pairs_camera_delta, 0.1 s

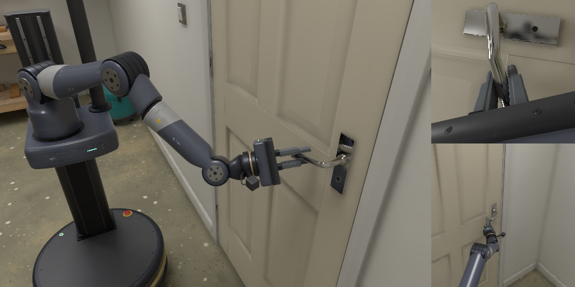R 221 28 764, 97 -18 -16, 21 97 15, 16. Camera 1423, -3 -85 -52

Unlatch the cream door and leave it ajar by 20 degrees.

position x=+4 y=+27 z=+4 rotation rx=-5.8 ry=+1.3 rz=-1.8 grip=-16
